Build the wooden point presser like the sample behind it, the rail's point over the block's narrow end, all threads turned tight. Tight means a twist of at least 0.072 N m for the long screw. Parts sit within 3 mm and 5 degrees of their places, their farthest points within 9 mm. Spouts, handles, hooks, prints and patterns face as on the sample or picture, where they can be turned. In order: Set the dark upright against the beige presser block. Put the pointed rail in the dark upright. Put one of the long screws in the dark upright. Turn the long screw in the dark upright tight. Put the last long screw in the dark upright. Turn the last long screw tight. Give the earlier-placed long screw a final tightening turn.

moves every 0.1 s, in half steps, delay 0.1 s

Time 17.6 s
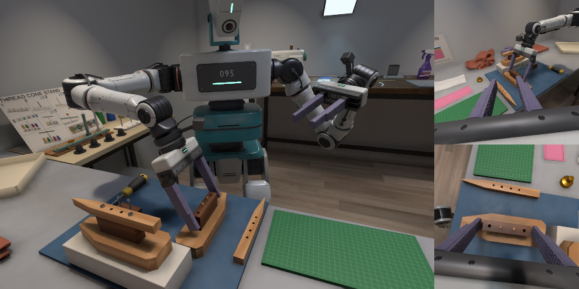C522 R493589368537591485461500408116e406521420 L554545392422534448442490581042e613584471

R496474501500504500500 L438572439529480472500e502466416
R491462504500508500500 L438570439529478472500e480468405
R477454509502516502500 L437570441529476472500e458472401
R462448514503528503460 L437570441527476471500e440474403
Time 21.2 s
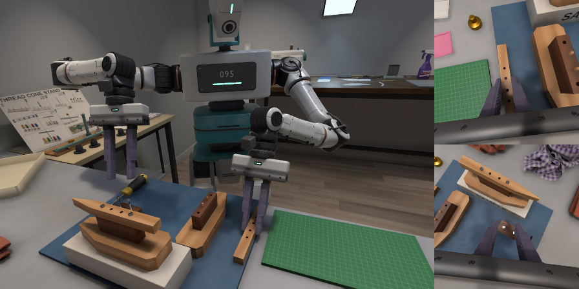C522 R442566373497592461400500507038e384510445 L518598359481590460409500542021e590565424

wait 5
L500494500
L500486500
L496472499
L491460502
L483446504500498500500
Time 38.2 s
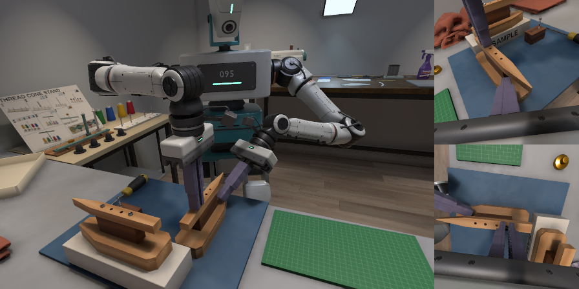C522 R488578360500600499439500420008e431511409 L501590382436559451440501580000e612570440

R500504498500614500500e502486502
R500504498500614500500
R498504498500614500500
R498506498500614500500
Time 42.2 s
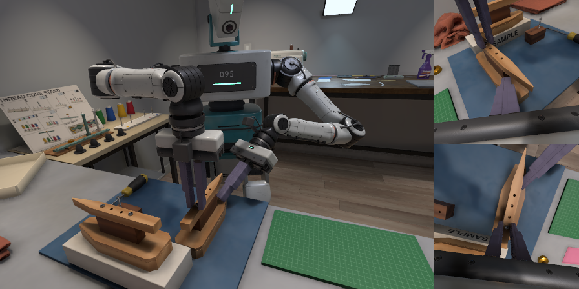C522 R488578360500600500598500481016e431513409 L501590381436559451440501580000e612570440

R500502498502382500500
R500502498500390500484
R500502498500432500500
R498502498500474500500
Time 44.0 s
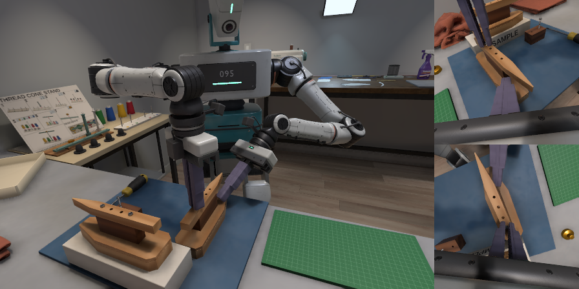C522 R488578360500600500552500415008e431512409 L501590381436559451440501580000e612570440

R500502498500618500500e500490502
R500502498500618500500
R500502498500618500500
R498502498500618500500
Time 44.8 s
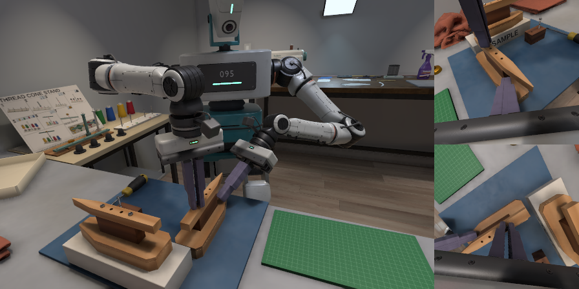C522 R488578360500600500403500477008e431509409 L501590382436559451440501580000e612570440

R498502498500618500500
R498502498500618500500
R498502498500618500500
R498502498500618502500
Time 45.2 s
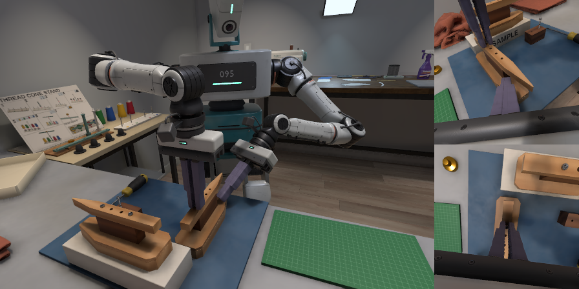C522 R488578360500600500415500552008e432507409 L501590382436559451440501580000e612570440

R498502498500618502500
R498502498500618500500
R498502498500618500500
R498502498500608500510
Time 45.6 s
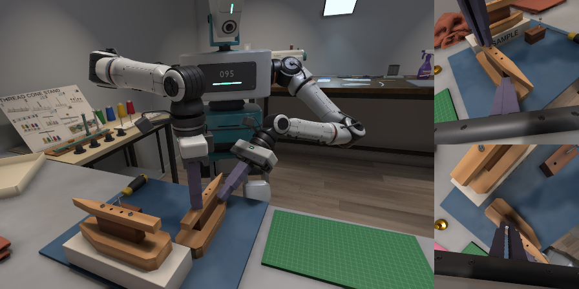C522 R488578360500600500487500599008e432506410 L501590382436559451440501580000e612570440

R498502498500570500508
R498502498500528500500
hold
R500502498500494500500
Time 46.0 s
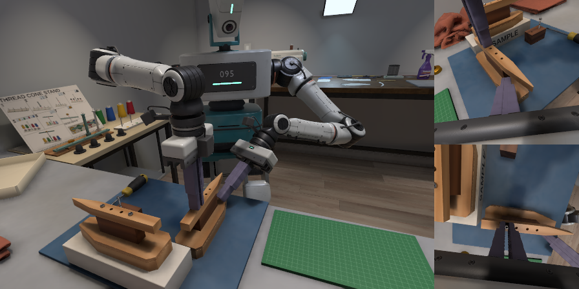C522 R488578360500600500540500592011e433505410 L501590382436559451440501580000e612570440

R502502498500452500500
R500502498502406500500e502500500
R498502498502386500500
R500502498500382500500
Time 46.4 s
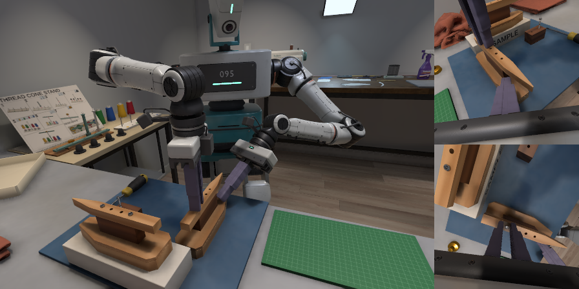C522 R488578360500600500495500600016e433505410 L501590382436559451440501580000e612570440

R500502500500382500500
R500502498500382500500
R500502498500382500500
R500502498500382500500
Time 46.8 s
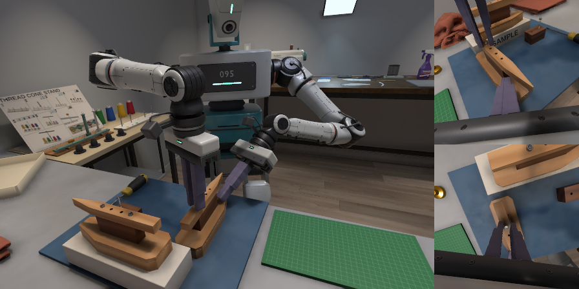C522 R488578360500600500426500567016e432507409 L501590382436559451440501580000e612570440

R500502498500382500500
R500502498500382500500
R500502498500384500500
R498502498500384500500
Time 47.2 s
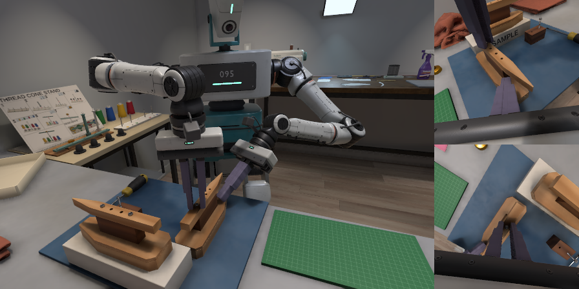C522 R488578360500600499401500484016e431509409 L501590382436559451440501580000e612570440

R498502498502382500500
R500502498502382500500
R502502498500382498500
R500500498500382500500
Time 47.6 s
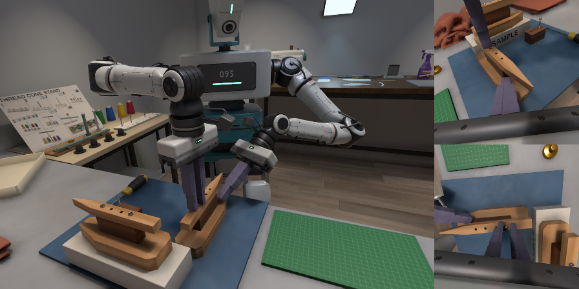C522 R488578360500600500450500414016e431511409 L501590381436559451440501580000e612570440

R498502498500382500500e500500500
R500502498502382500500
R498502500500382500500
R500502500500382500500
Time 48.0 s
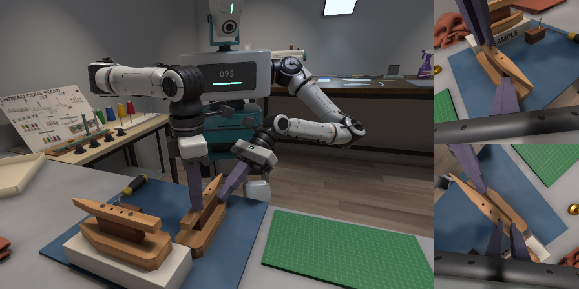C522 R488578360500600500536500407016e431512409 L501590381436559451440501580000e612570440

R500502498500384500500
R500502498502384500500
R498500498502382500500
R498500498500382500500
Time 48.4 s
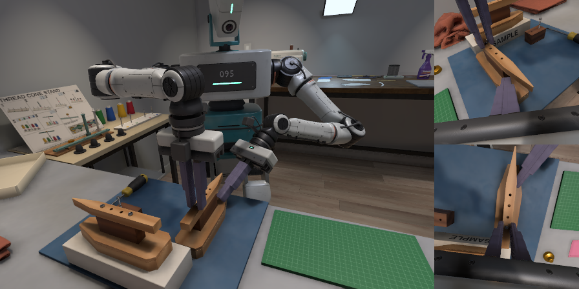C522 R488578360500600501598500480016e431514409 L501590381436559451440501580000e612570440

R500502498500382500500
R500502498500390500484
R500502498500430500500
R500502498500474500500
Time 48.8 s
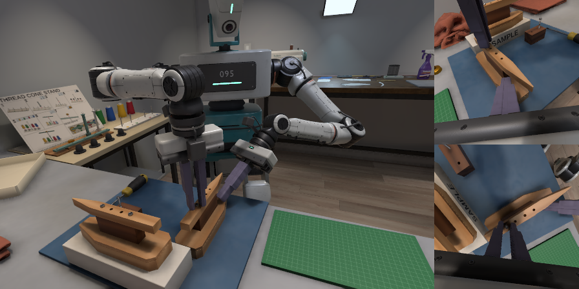C522 R488578360500600500581500558015e431514408 L501590381436559451440501580000e612570440

hold
hold
hold
hold
R498502498500550500500
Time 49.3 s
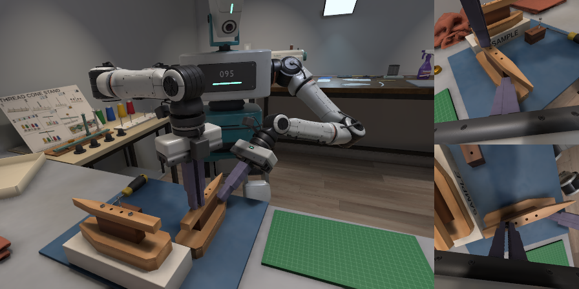C522 R488578360500600500578500562008e431514408 L501590382436559451440501580000e612570440

R498502498500598500500e500492500
R500502498500616500500
R500502498500618500500
R500502498500616500500
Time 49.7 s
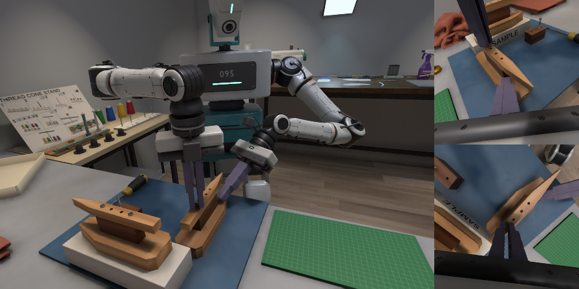C522 R488578360500600500600500508008e431513409 L501590382436559451440501580000e612570440

R500502498500616500500
R500502498500618500500
R500502498500618500500
R500502498500618500500e500490502
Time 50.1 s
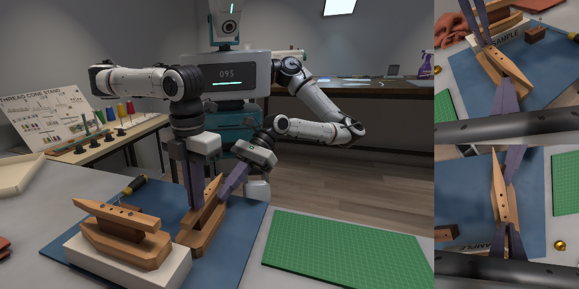C522 R488578360500600500569500428008e431513409 L501590382436559451440501580000e612570440

R500502498500618500500
R500504498500616500500
R500504498500616500500
R500504498500618500500
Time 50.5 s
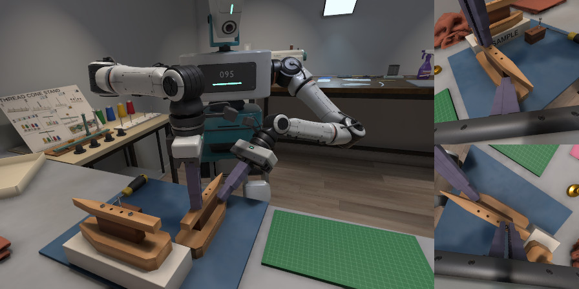C522 R488578360500600500488500401008e431511409 L501590382436559451440501580000e612570440

R500504498500618500500
R500504498500618500500
R500504498500618500500e499484504
R498504498500616500500
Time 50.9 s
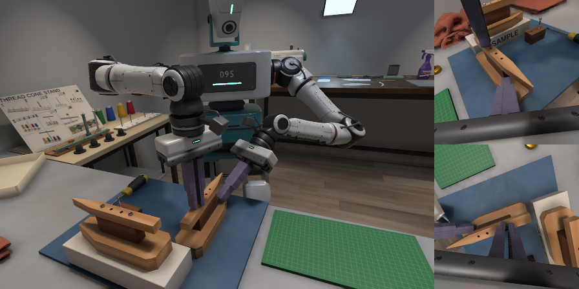C522 R488578360500600500415500447008e431510409 L501590382436559451440501580000e612570440

R498504498500616500500
R498504498500618500500
R498504498500618500500
R498504498500618500500
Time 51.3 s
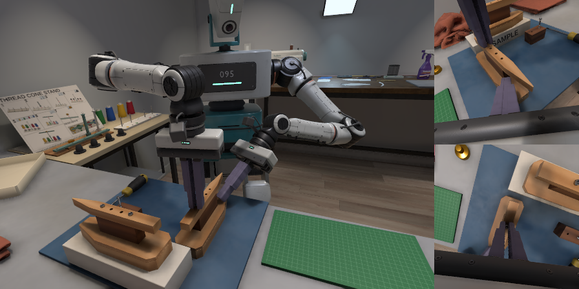C522 R488578360500600500410500543008e432507409 L501590382436559451440501580000e612570440

R498504498500618500500
R498504498500618500500
R498504498500618500500
R498504498500616500500
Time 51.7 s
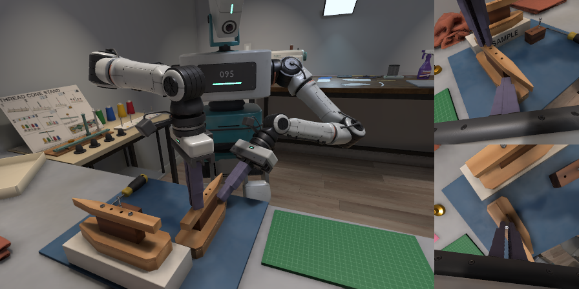C522 R488578360500600500466500594008e432506410 L501590382436559451440501580000e612570440

R498504498500608500510
R498504498500570500508
R498504498502528500500
R498504498502508500500
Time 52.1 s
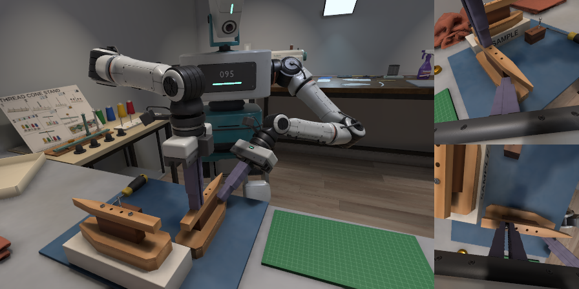C522 R488578360500600500539500592011e433505410 L501590382436559451440501580000e612570440

R500502498500494500500
R500502498500450500500
R500502498500406500500
R500502498500386500500
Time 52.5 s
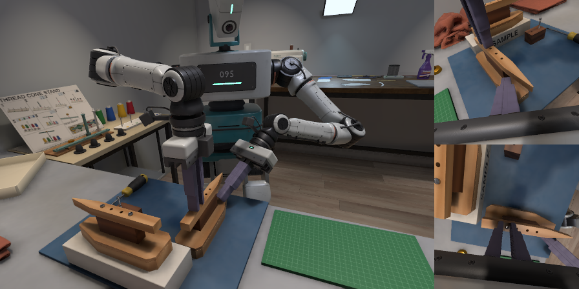C522 R488578360500600500526500597016e433505410 L501590382436559451440501580000e612570440

R500502498500382500500
R500502498500382500500
R498502498500382500500e498502500
R500502498500382500500
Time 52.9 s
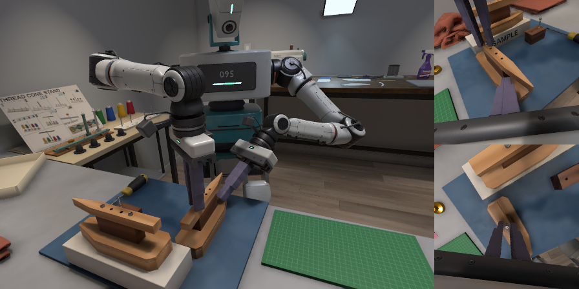C522 R488578360500600500434500575016e432507409 L501590382436559451440501580000e612570440

R500502498500382500500
R500502498500382500500
R498502498500382500500
R500502498500382500500
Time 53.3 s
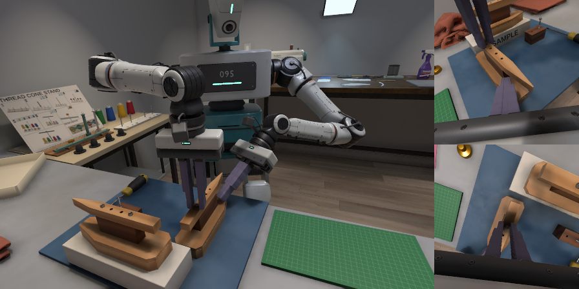C522 R488578360500600499400500495016e431509409 L501590381436559451440501580000e612570440

R500502500500382500500
R500502498500384500500
R498502498502384500500
R500502498502382500500
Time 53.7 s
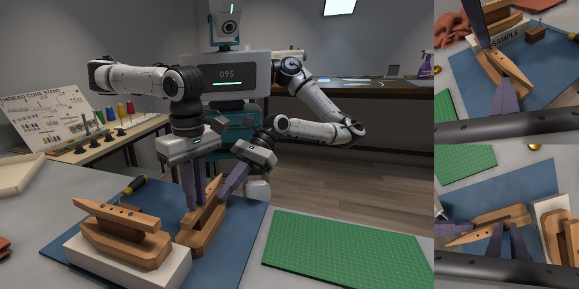C522 R488578360500600499432500427016e431511409 L501590382436559451440501580000e612570440

R500502498500382500500
R500502498500382500500
R498502498500382500500
R500502498500382500500e500500500
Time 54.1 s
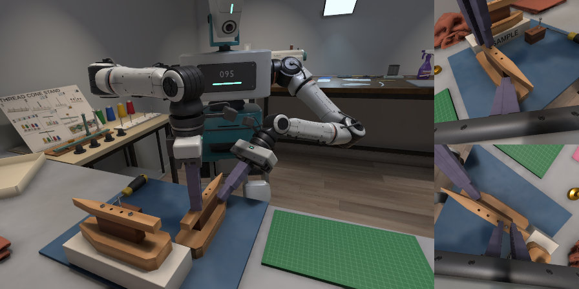C522 R488578360500600500514500401016e431512409 L501590382436559451440501580000e612570440

R500502500500382500500
R500502498502382500500
R498502498502382500500
R500502498500382500500
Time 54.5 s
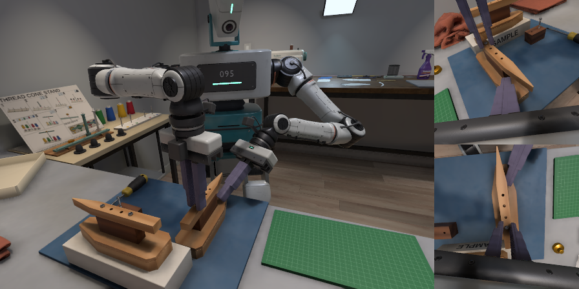C522 R488578360500600501591500459016e431513409 L501590382436559451440501580000e612570440

R498502500500382500500
R498502500500382500500
R500502498500390500484
R500502498500430500500
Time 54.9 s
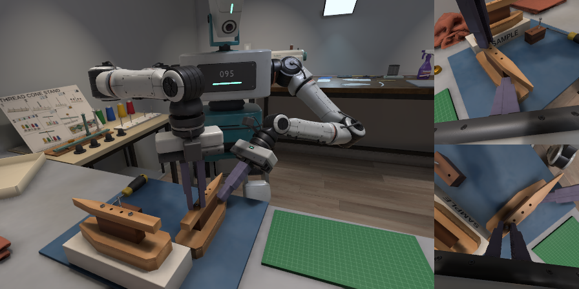C522 R488578360500600500594500535016e431514409 L501590382436559451440501580000e612570440

R500502498500474500500
hold
hold
hold
